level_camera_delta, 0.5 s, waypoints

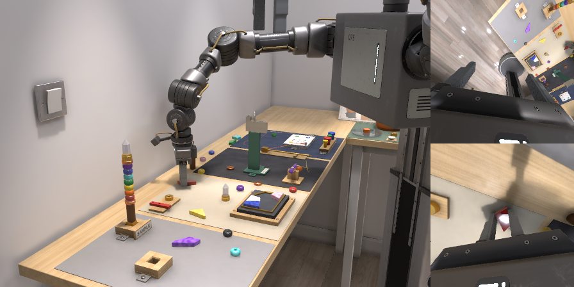R -108 525 1299, 0 100 0, -15 0 99, 26. L 94 24 785, 0 100 0, -18 0 98, 110. Base. Camera 542, 0 29 96, 100 1 0

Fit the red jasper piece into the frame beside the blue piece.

R531451496500471500495 L500500500
